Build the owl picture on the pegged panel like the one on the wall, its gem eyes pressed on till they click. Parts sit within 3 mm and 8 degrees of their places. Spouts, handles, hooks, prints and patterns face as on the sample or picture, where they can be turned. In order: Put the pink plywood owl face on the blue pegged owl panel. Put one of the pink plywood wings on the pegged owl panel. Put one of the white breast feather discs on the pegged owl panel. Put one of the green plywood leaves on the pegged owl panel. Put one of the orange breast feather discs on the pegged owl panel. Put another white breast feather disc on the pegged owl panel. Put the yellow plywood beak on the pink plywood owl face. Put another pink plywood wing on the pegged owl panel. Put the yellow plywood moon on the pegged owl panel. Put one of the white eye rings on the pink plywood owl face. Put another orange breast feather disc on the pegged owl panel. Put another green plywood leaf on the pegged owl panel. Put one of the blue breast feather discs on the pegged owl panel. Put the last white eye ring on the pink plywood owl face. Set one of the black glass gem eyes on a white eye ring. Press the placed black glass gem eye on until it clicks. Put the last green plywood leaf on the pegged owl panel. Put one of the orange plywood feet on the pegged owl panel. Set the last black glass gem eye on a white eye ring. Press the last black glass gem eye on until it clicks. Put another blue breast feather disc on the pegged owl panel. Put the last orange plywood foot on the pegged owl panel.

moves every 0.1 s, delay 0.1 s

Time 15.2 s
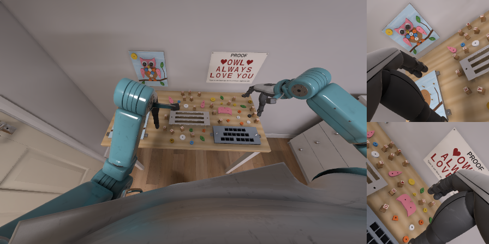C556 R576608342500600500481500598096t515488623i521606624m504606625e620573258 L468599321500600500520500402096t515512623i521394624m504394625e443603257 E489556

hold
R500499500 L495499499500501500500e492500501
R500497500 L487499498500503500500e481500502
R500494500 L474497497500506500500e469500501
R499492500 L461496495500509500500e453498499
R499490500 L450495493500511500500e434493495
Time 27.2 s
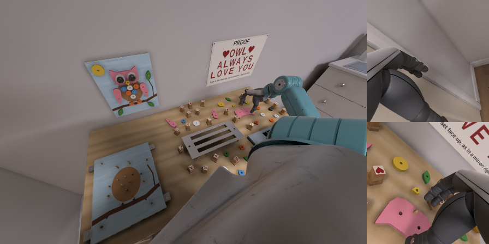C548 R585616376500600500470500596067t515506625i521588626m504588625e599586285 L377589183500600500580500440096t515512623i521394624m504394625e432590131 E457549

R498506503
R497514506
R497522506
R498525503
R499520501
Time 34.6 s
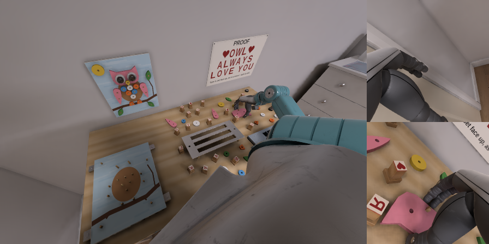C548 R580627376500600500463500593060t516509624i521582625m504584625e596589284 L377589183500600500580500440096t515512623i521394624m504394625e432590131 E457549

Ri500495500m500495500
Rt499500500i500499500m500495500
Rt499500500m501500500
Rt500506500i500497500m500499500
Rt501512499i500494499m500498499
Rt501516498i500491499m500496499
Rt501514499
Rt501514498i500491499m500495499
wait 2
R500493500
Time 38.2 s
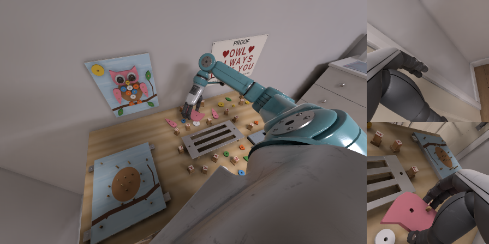C548 R505606350500600500439500421052t516513624i521579625m504580625e572572328 L377589183500600500580500440096t515512623i521394624m504394625e432590131 E457549

R455499474500472501500e455495516
R454499471500472500500e454490515
R452500468500474500500e452488513
R451500466500475500500e449487509
R451500463500477501500e447489504
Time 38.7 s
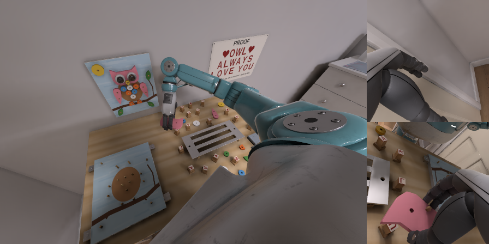C548 R480606336500600500485500401052t516513624i521579625m504580625e547570336 L377589183500600500580500440096t515512623i521394624m504394625e432590131 E457549

R452500460500479501500e445489499
R453500458500482500500e445491493
R453500458500484500500e444495487
R454500457500485500500e444498481
R455500456500486501500e445497476
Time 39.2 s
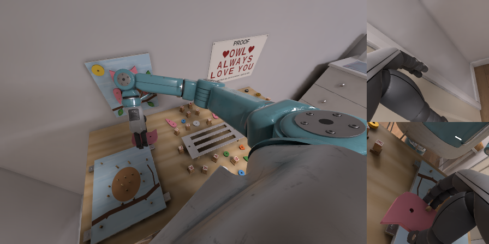C548 R455606314500600500521500402052t516513624i521579625m504580625e518565334 L377589183500600500580500440096t515512623i521394624m504394625e432590131 E457549

R457500456500488501500e449490474
R460502458500490501500e454482475
R473512472500494500500e469488480
R488524489e487503488
R499525499500500501500
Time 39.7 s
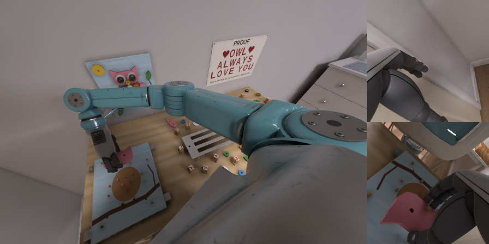C548 R436609295501600500538500407052t516513624i521579625m504580625e493560322 L377589183500600500580500440096t515512623i521394624m504394625e432590131 E457549

R501516501500500501500
R500506501
R500502500
hold
hold
R501503500
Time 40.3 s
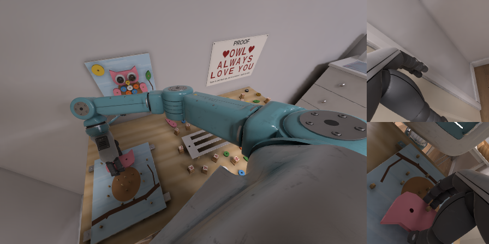C548 R436615295500600500538500407052t516513624i521579625m504580625e492563320 L377589183500600500580500440096t515512623i521394624m504394625e432590131 E457549

R502506499t502514499i499490499
R502505499
R501503500500501500500
R500503501
R500504500
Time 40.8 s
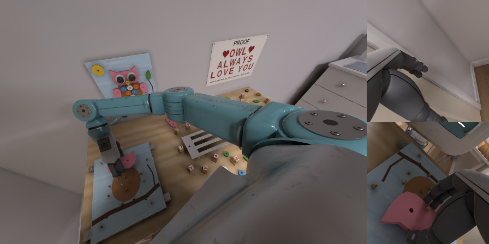C548 R436617295500600500537500407052t517513624i521579625m504579625e493564320 L377589183500600500580500440096t515512623i521394624m504394625e432590131 E457549

R500508500
R500513500
R500515500
R500514500
R500507500t499509498i500493499m500494500
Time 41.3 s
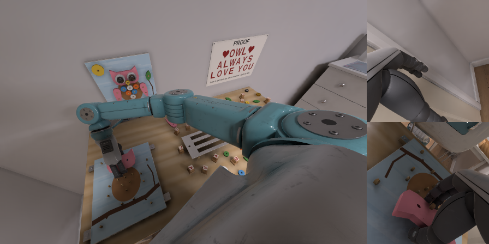C548 R436622295500600500537500407038t517522624i521572625m504576624e493566319 L377589183500600500580500440096t515512623i521394624m504394625e432590131 E457549

Rt499507499i500494499m500494500
Rt499506499m500494500
Rt499505500i500495500m500496500
R500499500t500504500i500496500m500496500
R500495500t500504500i500496500m500496500
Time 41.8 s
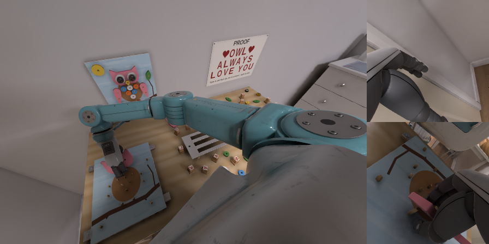C548 R436623295500600500537500407019t516533622i521564624m504568624e493567319 L377589183500600500580500440096t515512623i521394624m504394625e432590131 E457549

R500490500t500504499i500495499m500495500
R500485500t500505499i500495499m500495500
R500483500
R500486500t500504499i500496499m500497499
R500492500m500497500
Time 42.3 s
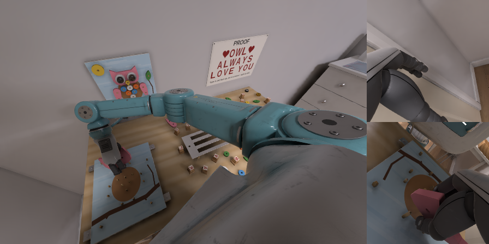C548 R436618295500600500537500407008t516538622i521558623m504562624e493565320 L377589183500600500580500440096t515512623i521394624m504394625e432590131 E457549

Ri500497500
Rt500503500i500497500m500498500
hold
Rt500500501i500499500
Rt500501500i500498500m500498500
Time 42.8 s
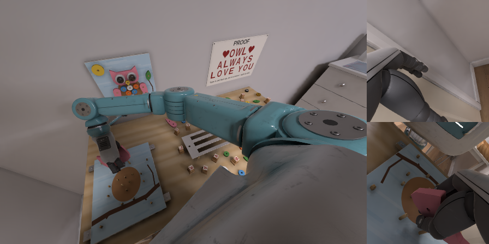C548 R436616295500600500537500407004t516539622i521556624m504560624e493564320 L377589183500600500580500440096t515512623i521394624m504394625e432590131 E457549

R500499501500501500500
R500498503500503500500
R499496506500506500500t500503500i500497500m500498500
R498495508500510500500
R498496510500513500500t500504499i500497499e508496509
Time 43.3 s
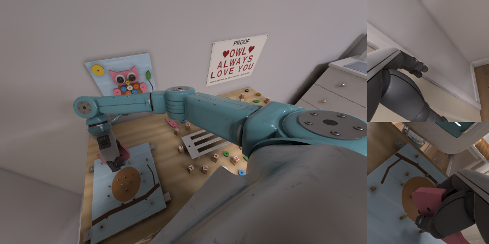C548 R436615296500600500533500406004t516539622i521556624m504558625e494564321 L377589183500600500580500440096t515512623i521394624m504394625e432590131 E457549

R498498512500515500500t500505499i500496499m500498500
R497499514500517500500
R497500515500519500500m500498499
R497499517500521500500t500503499i500496499m500497499
R497499518500523500500t500504499
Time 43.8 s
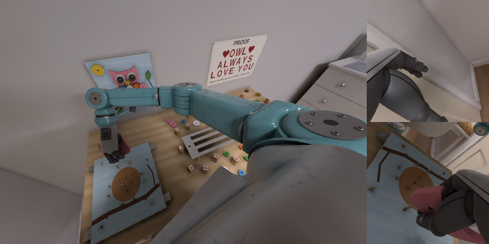C548 R435614303500600500505500400000t516541623i521554624m504556625e500563326 L377589183500600500580500440096t515512623i521394624m504394625e432590131 E457549

R497500519500524501500
R497501519500524501500i499496499
R497500520500525500500t501505499m500498500
R496499520500525500500t501505498i499495498e518498509
R496500520500525500500i500495498e518497509
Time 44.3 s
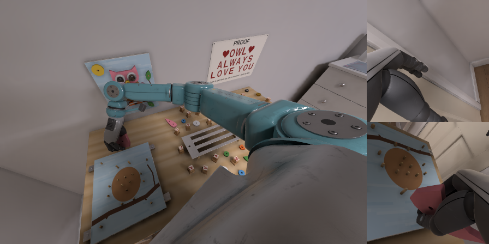C548 R433614313500600500462500408000t516542623i521553625m504554624e509565331 L377589183500600500580500440096t515512623i521394624m504394625e432590131 E457549

R497500520500525500500t501506498i500494498
R497501519500524501500
R497502518500523501500t500505499m500499500
R497504517500521500500
R497507516500520500500
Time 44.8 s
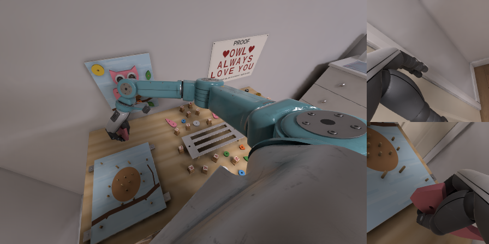C548 R431614323500600500425500434000t516542623i521553625m504552624e518565335 L377589183500600500580500440096t515512623i521394624m504394625e432590131 E457549

R497509513500518500500t501506498m500499500
R498511512500516500500i500494498
R498512510500513501500t501507498
R499513508500510501500i499493498m500498500
R499513506500507500500t501507497m500498499
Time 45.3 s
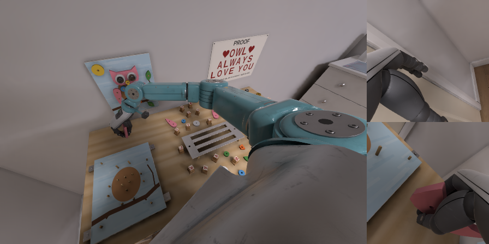C548 R430619330500600500408500460000t515543623i521552625m504552624e522566335 L377589183500600500580500440096t515512623i521394624m504394625e432590131 E457549

R500512504500504500500t501508497i499492497e500501499
R500510501501502500500t501509497m500498499
R500508500
R500507500i499492497
R499505500
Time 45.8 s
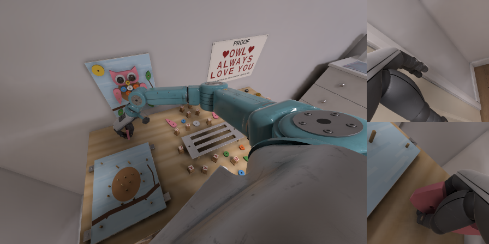C548 R430625332500600500406500467000t515543623i521552625m504550624e522568335 L377589183500600500580500440096t515512623i521394624m504394625e432590131 E457549

Rt501510496
R500500500
hold
hold
R500501500498500503500
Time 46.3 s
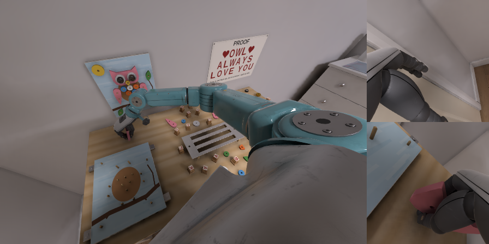C548 R430627332500600500406500467000t515543623i521552625m504550624e522569334 L377589183500600500580500440096t515512623i521394624m504394625e432590131 E457549

R501502500497500506500
R502502501497500509500
R502501501496500512500
R503500501495500514500
R503500501495500515500
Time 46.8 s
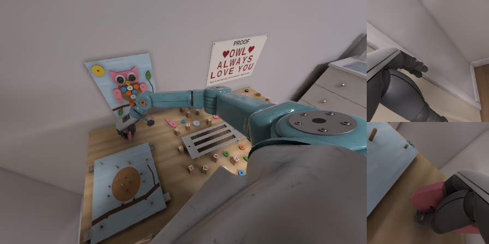C548 R430627332488599496406487467000t515543623i521552625m504550624e527573334 L377589183500600500580500440096t515512623i521394624m504394625e432590131 E457549

R502500501495500513500
R501500501496500510500
R501500500498500508500
R501500500499500505500
R501499500499500503500
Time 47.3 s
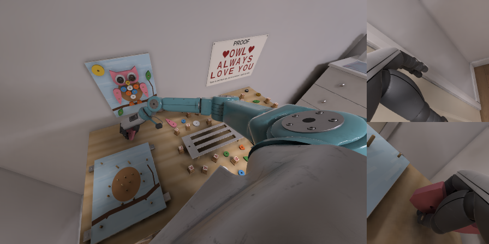C548 R430627332467594488412465469000t515543623i521552625m504550624e535580331 L377589183500600500580500440096t515512623i521394624m504394625e432590131 E457549

R500500500
hold
hold
Rt501507497i500493497
Rt500502499i500498499m500499500
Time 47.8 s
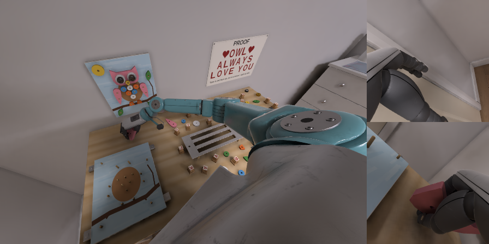C548 R430627332464593488413462469000t515543623i521552625m504550624e535581331 L377589183500600500580500440096t515512623i521394624m504394625e432590131 E457549

Rt500499500i500501500m500501500
R500499500t500499500i499502500m500502500
Rt500498500i500502500m500503500
Rt500498500i500502500m500503500
Rt500494500i500506500m500507500
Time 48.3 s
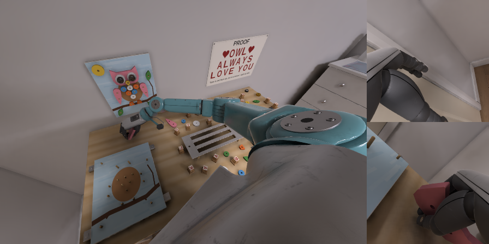C548 R430627332464593488413462469000t515541623i521554625m504552624e535581331 L377589183500600500580500440096t515512623i521394624m504394625e432590131 E457549

Rt500486501i500512500m500513501
Rt501480501i500516500m500514501
Rt501479501i500518500m500515501
Rt501473500i500518500m500516500
Rt500467498i500518500m500518500
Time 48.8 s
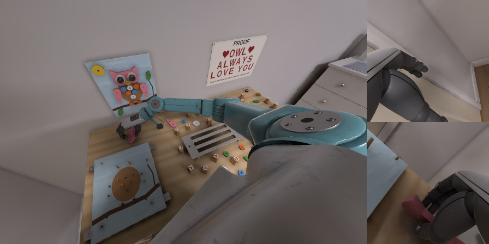C548 R430626332464592488413462469032t515526624i521573625m504570625e535581331 L377589183500600500580500440096t515512623i521394624m504394625e432590131 E457549

Rt500465497i500513500m500517500
Rt500467497
Rt500472496
hold
Rt501480496
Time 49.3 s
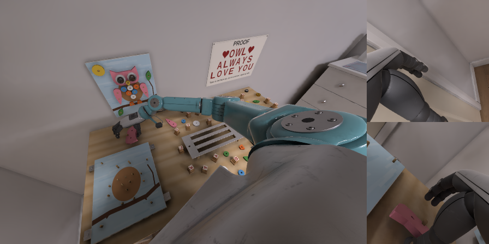C548 R429624332464592488413462469072t517502623i521589625m504589625e535580332 L377590183500600500580500440096t515512623i521394624m504394625e432590131 E457549

Rt501481496
R503511500t500483497
Rt499485497
R504511499t498488497
R504511499t498492497
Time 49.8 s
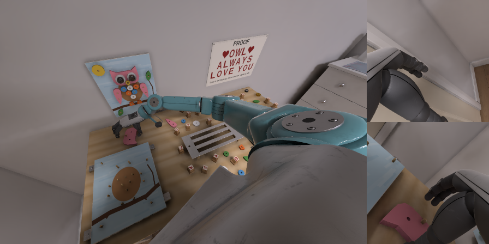C548 R429623333465593488412463469079t517496622i521589625m504589625e535579332 L377590183500600500580500440096t515512623i521394624m504394625e432590131 E457549

R503510500t499494497
R502509500t499495498
R502508500
R502507499
R503506500t499494499
Rt498492499
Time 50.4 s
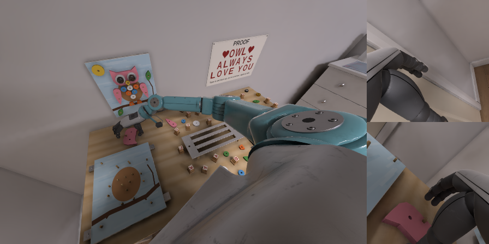C548 R430624332465593488412463469079t515496620i521589625m504589625e535579332 L377589183500600500580500440096t515512623i521394624m504394625e432590131 E457549

R504505501t499495499
R505505501
R506505502t499495499
R507504502500500499500t499494499
R507503502500500498500t498492499
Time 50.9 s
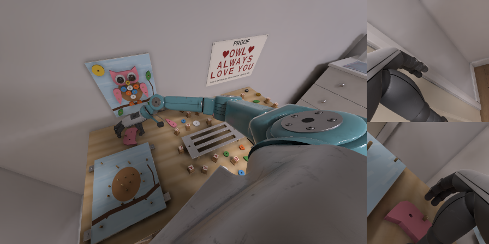C548 R431624333465593488412463469078t515496621i521589625m504589625e537579332 L377589183500600500580500440096t515512623i521394624m504394625e432590131 E457549

R507503502500500498500t499495499
R507503502501500498500
R507503502501500497500
R507502502501499496500
R507502502501499496500
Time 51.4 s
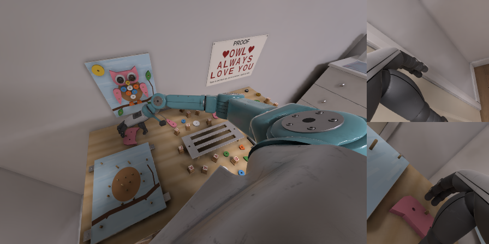C548 R435624334471595489410469469082t513493620i521589625m504589625e539577333 L377589183500600500580500440096t515512623i521394624m504394625e432590131 E457549

R506501502502500496500
R505501502502500496500t501500500
R504501502502500496500t501507503e499492504
R503501501501500495500t501509504
R502501501501500496500t501510504
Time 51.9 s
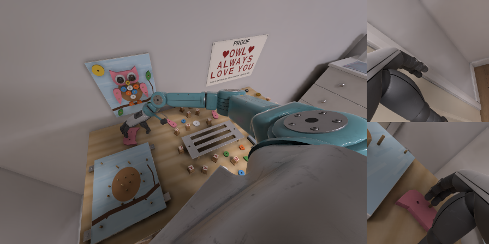C548 R438625335477597492408476468080t514495621i521589625m504589625e539575334 L377589183500600500580500440096t515512623i521394624m504394625e432590131 E457549

Rt501508502
R500501500501500499500
hold
hold
R499497499500500498500
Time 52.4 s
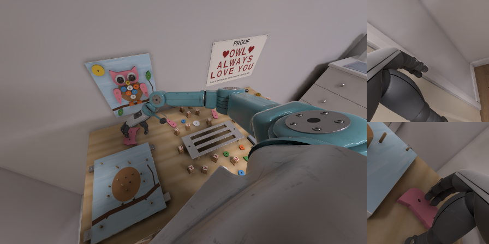C548 R438625335480598493408479467070t515504624i521589625m504589625e538573335 L377589183500600500580500440096t515512623i521394624m504394625e432590131 E457549

R498493499501501496500
R495492500501503494500
R493492500501505494500
R490493500501507494500
R488495499501509495500
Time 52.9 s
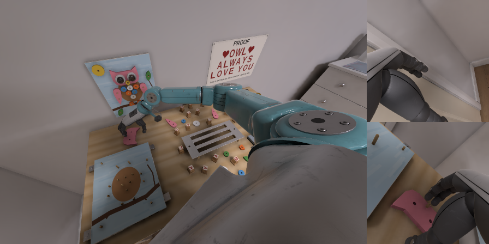C548 R436622335489599496405488472070t515505624i521589625m504589625e535570336 L377589183500600500580500440096t515512623i521394624m504394625e432590131 E457549

R487499499501510495500
R487501499501509495500
R488504499501508494500
R490505500502507495500
R495504500501504497500
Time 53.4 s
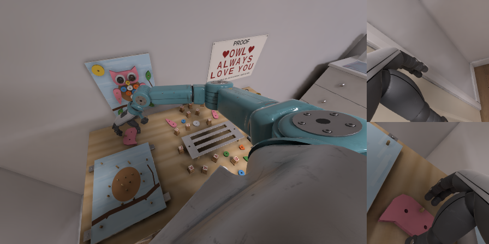C548 R430622335498600498401498488070t515505624i521589625m504589625e527568336 L377589183500600500580500440096t515512623i521394624m504394625e432590131 E457549

hold
hold
hold
R498506499501500500500
R497512498
R498513498
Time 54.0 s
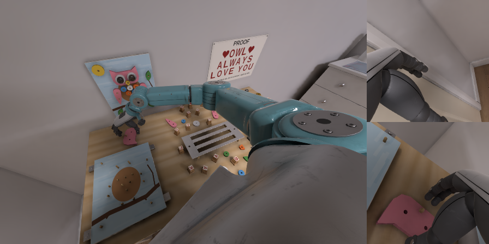C548 R429624335500600500400500490070t515505624i521589625m504589625e524568335 L377589183500600500580500440096t515512623i521394624m504394625e432590131 E457549

R500509500
hold
R500501500
hold
hold
Rt500506500i500495500m500495500
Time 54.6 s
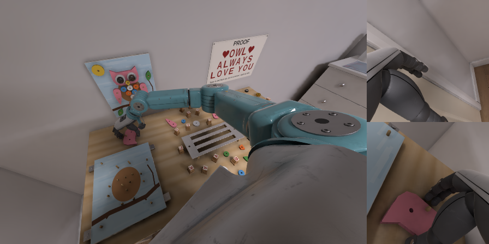C548 R429628334500600500400500490070t515505624i521589625m504589625e523570334 L377589183500600500580500440096t515512623i521394624m504394625e432590131 E457549

hold
Rt500506500i500495500m500495500
Rt500505500i500495500m500495500
Rt500504500i500495500m500495500
Rt500504500i500495500m500495500
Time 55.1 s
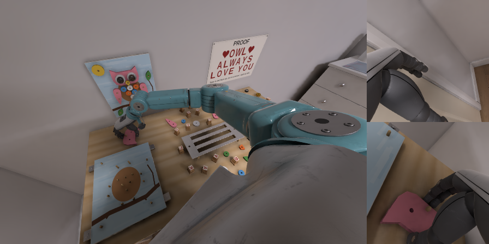C548 R429628334500600500400500490056t515512624i521582625m504583625e523570334 L377589183500600500580500440096t515512623i521394624m504394625e432590131 E457549

Rt500499500i501500500m500495500
Rt500501500i500499500m501500500
Rt500506500i500497500m500499500
Rt501513499i500493499m500498499
Rt501514499i500492499m500496499
Ri500492499
Rt501514498i500491499m500495499
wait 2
R500492500
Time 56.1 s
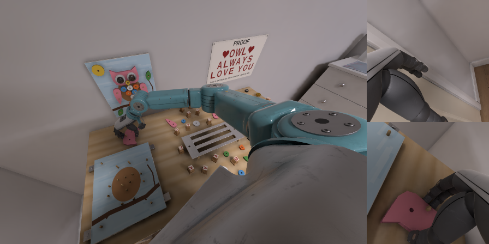C548 R429628334500600500400500490052t515514624i522580625m504580625e523570334 L377589183500600500580500440096t515512623i521394624m504394625e432590131 E457549

R500483499500499500500
R501472495500493500500
R502467489500486500500e499483507
R502471485500479500500
R503480481500474500500
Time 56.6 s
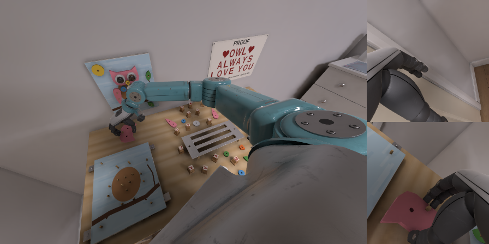C548 R429616331500600500403500477052t515514624i522580625m504580625e524565336 L377589183500600500580500440096t515512623i521394624m504394625e432590131 E457549

R503489480500472500500
R504495479500472500500
R504499479500472499500
R503500479500472499500
R503500480500472500500
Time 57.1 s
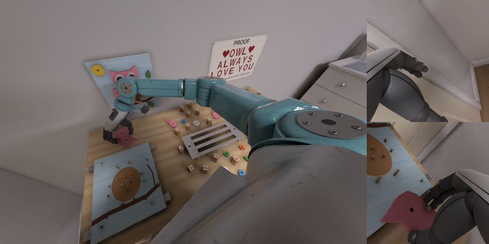C548 R431611320500600500427500432052t515514624i522580625m504580625e519563335 L377589183500600500580500440096t515512623i521394624m504394625e432590131 E457549

R504500480500472500500
R504500480500471500500
R503500480500471500500e478496491
R503500479500472500500e478495490
R504500479500472499500e478496489
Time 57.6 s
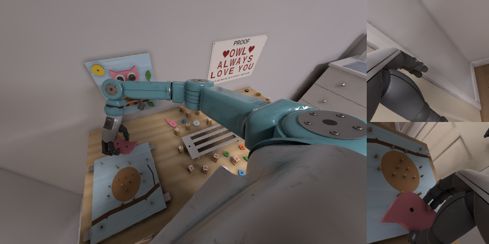C548 R433611310499600500471500404052t515514624i522580625m504580625e508563331 L377589183500600500580500440096t515512623i521394624m504394625e432590131 E457549

R504500480500472499500e478497487
R503500480500472500500e478497487
R503500480500473500500
R504501481500475500500
R503505485500480500500
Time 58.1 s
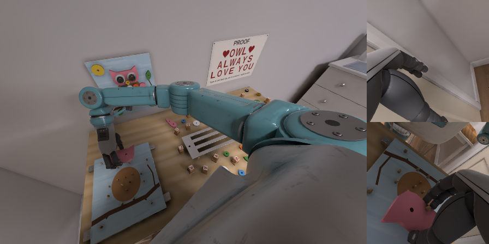C548 R435611299500600500521500402052t515514624i522580625m504580625e497562325 L377589183500600500580500440096t515512623i521394624m504394625e432590131 E457549

R502510490501486500500
R501511495501492499500
R500508498
R500505500
hold
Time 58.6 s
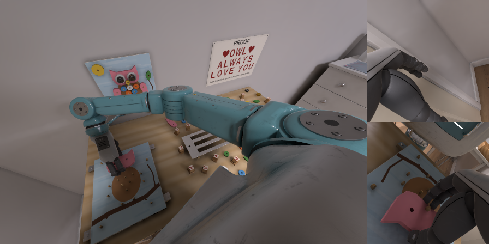C548 R436615295500600500539500408052t515514624i522580625m504580625e492563320 L377589183500600500580500440096t515512623i521394624m504394625e432590131 E457549

hold
hold
R501501500496500503500
R501502501494500505500
R501503501495500504500
R500502500
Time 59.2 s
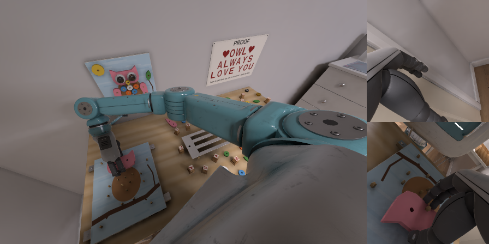C548 R436616295497600496539497408052t515514624i522580625m504580625e494565321 L377589183500600500580500440096t515512623i521394624m504394625e432590131 E457549

R500503499
R500503500
R500503500
R500503500
hold
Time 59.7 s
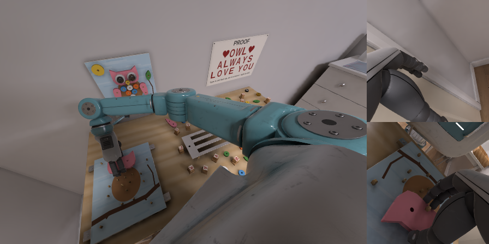C548 R436618295495600494539496408052t515514624i522580625m504580625e494566321 L377589183500600500580500440096t515512623i521394624m504394625e432590131 E457549

hold
hold
hold
R500501500499500501500
R501502500499500502500
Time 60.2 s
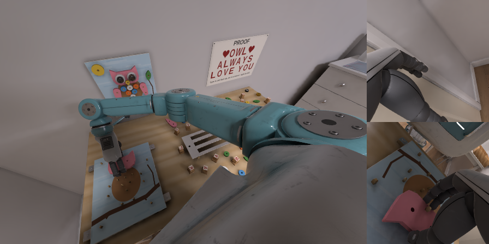C548 R436618295495600494539496408051t515514624i522580625m504579625e495566321 L377589183500600500580500440096t515512623i521394624m504394625e432590131 E457549

hold
R500502500i499492499
R500500499t501512499
hold
hold
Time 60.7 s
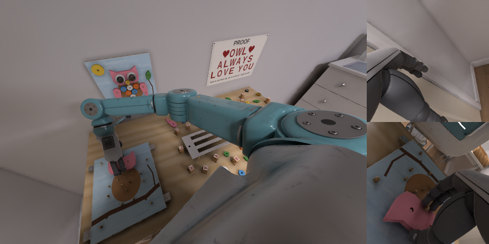C548 R436619295494600493539496408045t515516624i521575625m504576624e495566321 L377589183500600500580500440096t515512623i521394624m504394625e432590131 E457549

R500499498
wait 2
R500500500
hold
Rt501511499
Rt501513498i500491499m500496500
Rt501508499i500494499m500498500
R500499497501500499500t500501500i500499500m500501500
